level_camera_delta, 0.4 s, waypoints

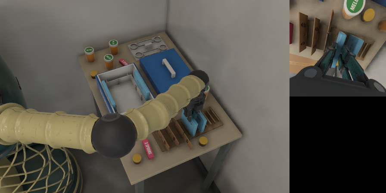R 210 1040 693, 1 100 -1, 90 -1 43, 16. Base. Camera 1161, 0 79 61, 100 0 0

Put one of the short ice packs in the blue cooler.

R500492501500500500484 B500500500
